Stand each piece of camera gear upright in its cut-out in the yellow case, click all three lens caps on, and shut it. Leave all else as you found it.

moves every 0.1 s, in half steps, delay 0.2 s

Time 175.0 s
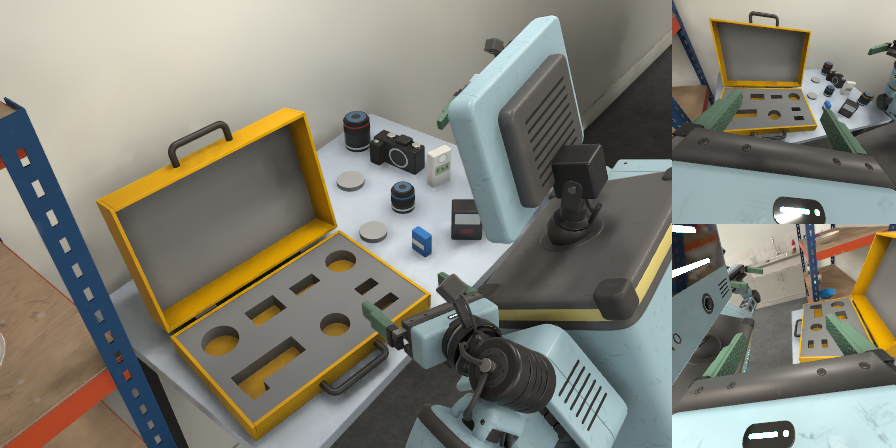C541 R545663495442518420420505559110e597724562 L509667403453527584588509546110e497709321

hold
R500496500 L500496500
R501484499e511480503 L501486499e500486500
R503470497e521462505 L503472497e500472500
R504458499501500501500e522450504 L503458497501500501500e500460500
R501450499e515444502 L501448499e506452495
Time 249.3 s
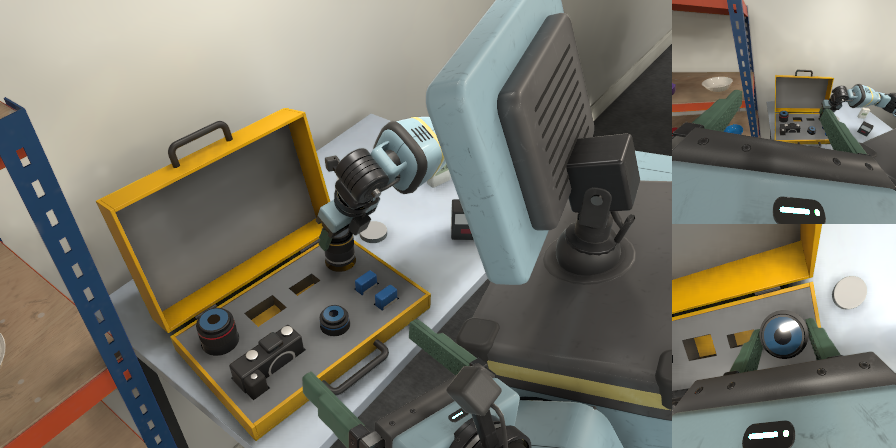C541 R481718490472591531576502565060e561674515 L496621342440510580580517558110e487670263

hold
R500500500
hold
hold
R501502501
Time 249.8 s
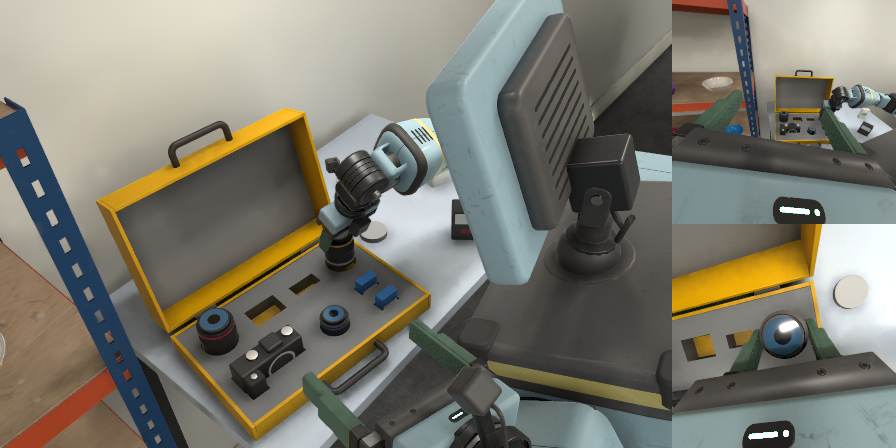C541 R481718490472591531576502565060e561675515 L496621342440510580580517558110e487670263

R500508503
R500512503503498500500
R500512500
R501518499500500500500
R501524499
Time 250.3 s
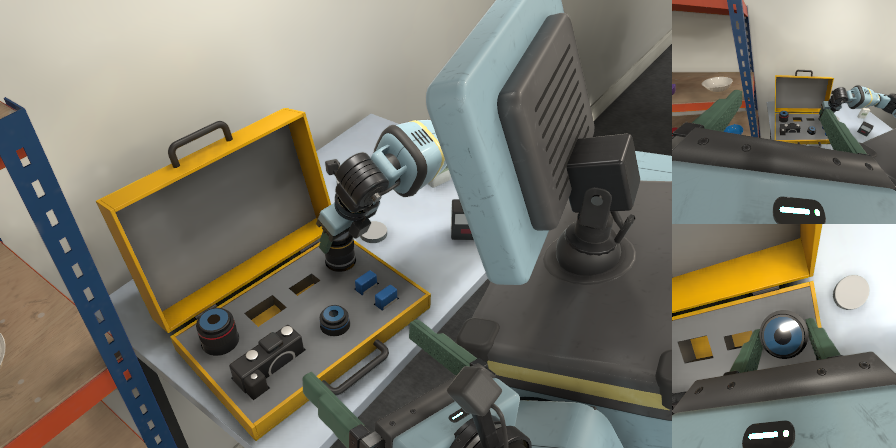C541 R481720491471590532575501566060e561676516 L496621342440510580580517558110e487670263

R500526500
R500524500
R500516500
R500508500
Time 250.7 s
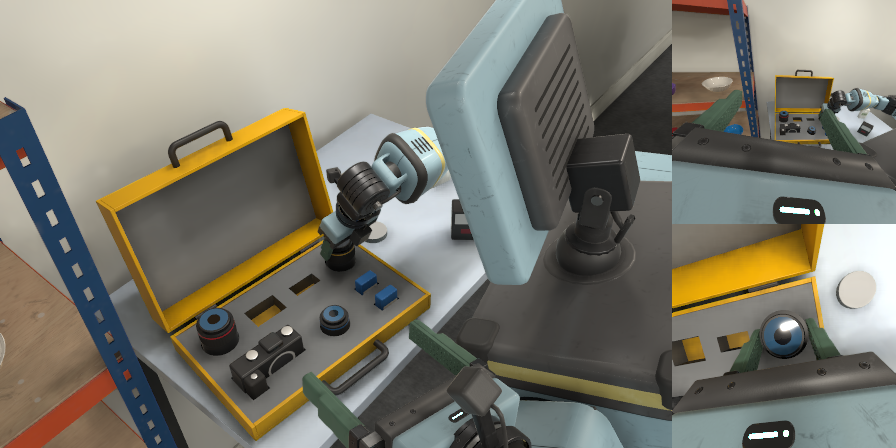C541 R481725491472591531576501565060e561678515 L496621342440510580580517558110e487670263

R500502500
hold
hold
R500500500500500500510
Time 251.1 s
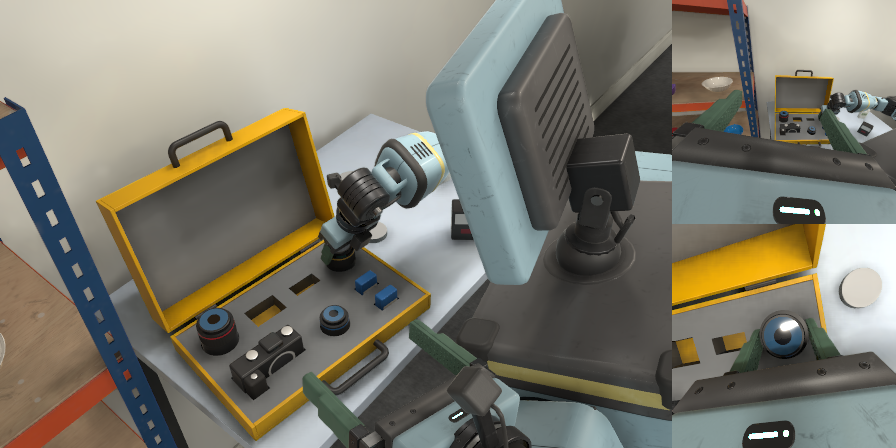C541 R481727491472591531576501566060e561679515 L496621342440510580580517558110e487670263

hold
hold
hold
R500494500
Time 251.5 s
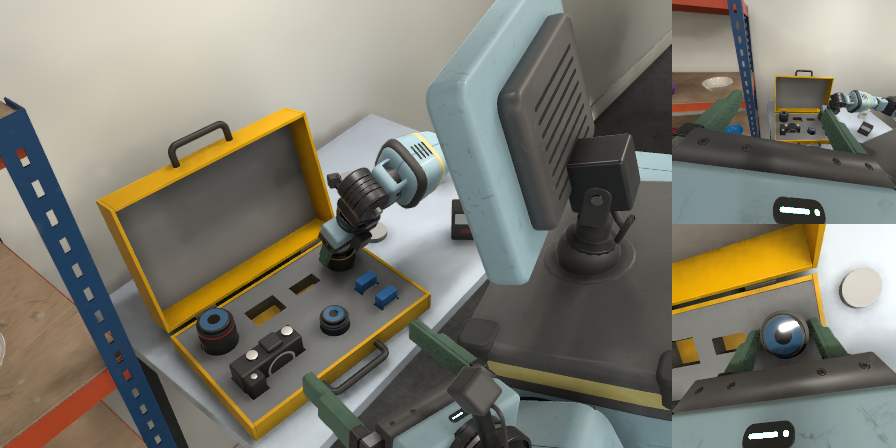C541 R481727491472591531576501566070e561679515 L496621342440510580580517558110e487670263

R500482500
R506460503500502500500
R514436509499506499500
R536434521497514497516
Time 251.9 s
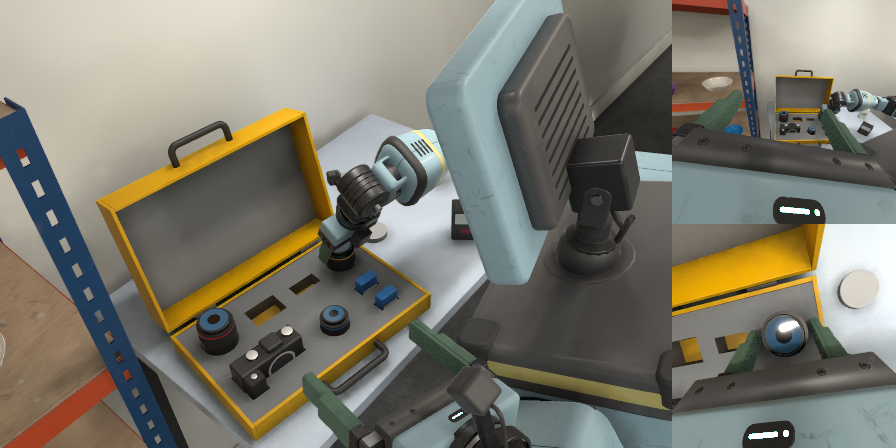C541 R481723491472591531576501565070e562677516 L496621342440510580580517558110e487670263

R565452538494524497500
R586476549492530494500e568484527
R597492549492534494500e577490527
R600498541490536495500e581496523
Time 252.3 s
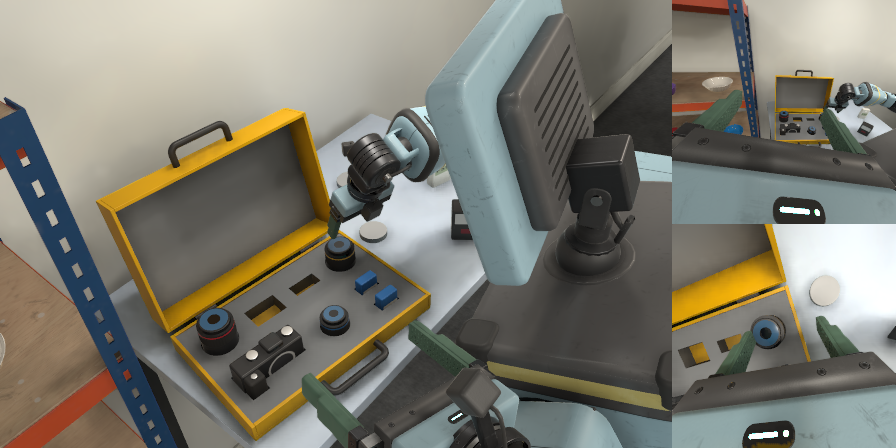C541 R494712498479593532585501552086e571672520 L496621342440510580580517558110e487670264

R603502535490536495500e586500519
R603498533490536495500
R603502530490536495500
R603502530490536498500
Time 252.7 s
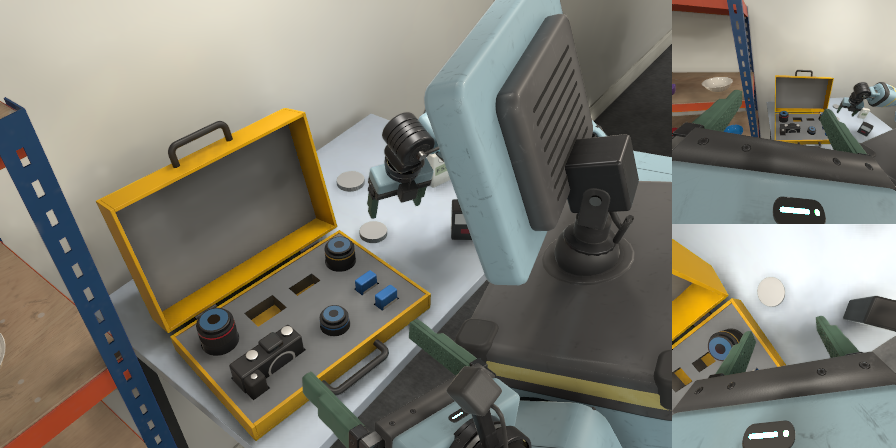C541 R516712506490595529596502528086e590672524 L496621342440510580580517558110e487670263

R605504528490534498500
R597506525490532498500
R583510522490528498500
R564514517493522498500
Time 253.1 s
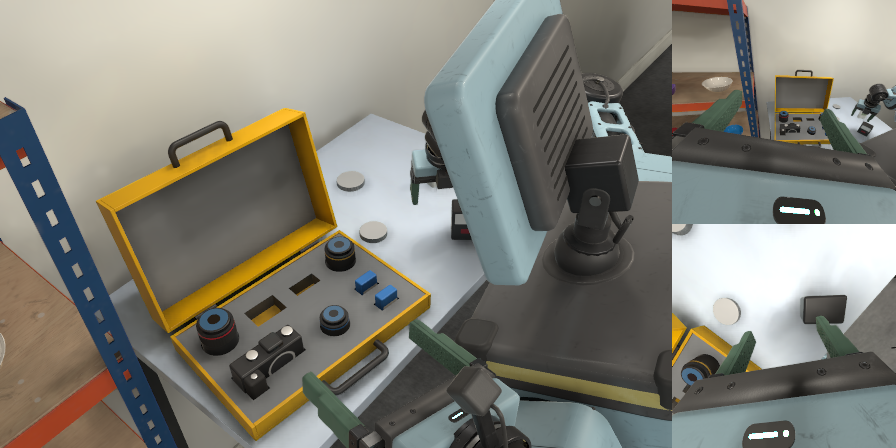C541 R538713512498597523600502502086e612671523 L496621342440510580580517558110e487670263

R543518512496516498500
R525518507497508500500
R511514503
R501510501
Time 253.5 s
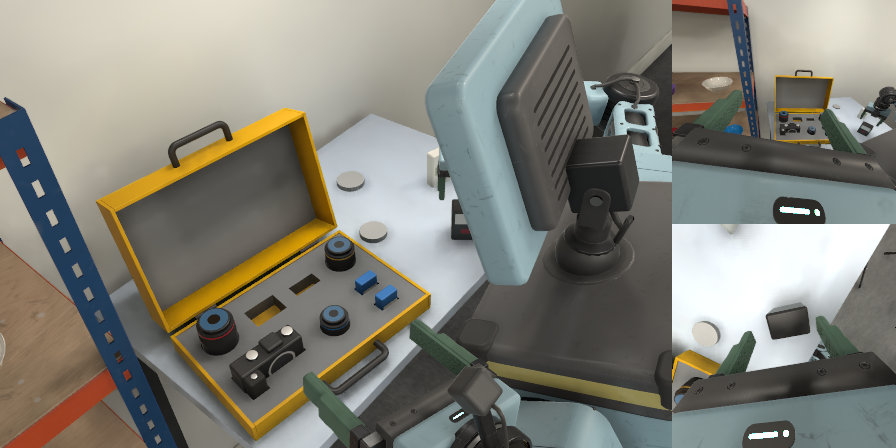C541 R549717515501598519599501489086e623671520 L496621342440510580580517558110e487670263

hold
R500502500
hold
hold
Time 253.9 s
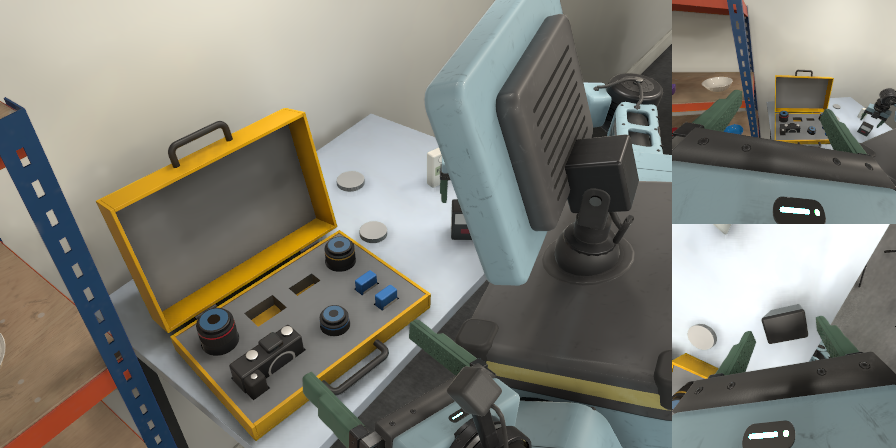C541 R549718515501598519599501489086e624671520 L496621342440510580580517558110e487670263

hold
R500508500500502500491
R500518500
R500530500
R500536500
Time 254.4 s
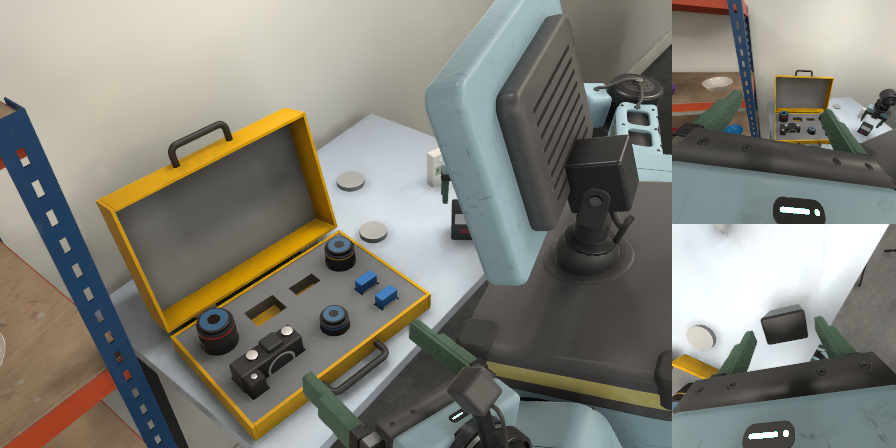C541 R549720515501598519599501489077e624672520 L496621342440510580580517558110e487670263

R500532500
R500526500
R500516500
R500508500501500499460
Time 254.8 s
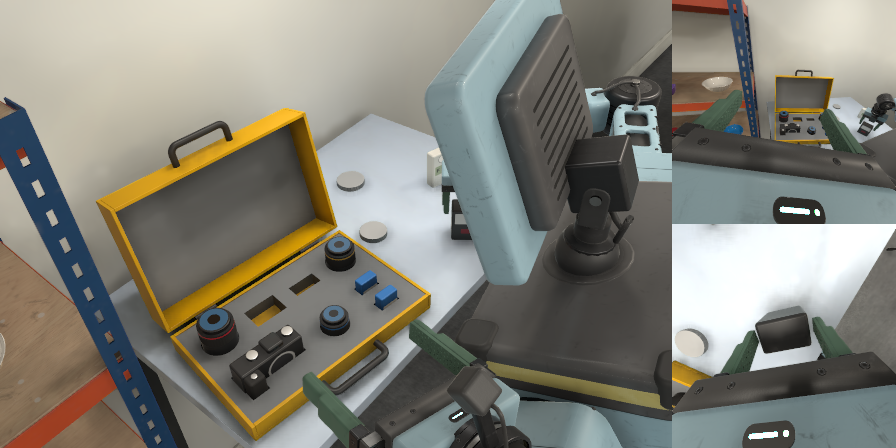C541 R549727515501598519599501489077e624673520 L496621342440510580580517558110e487670263

R500504500501500499460
R500502500500500500460
R500502500500500500490
R500502500500500500490
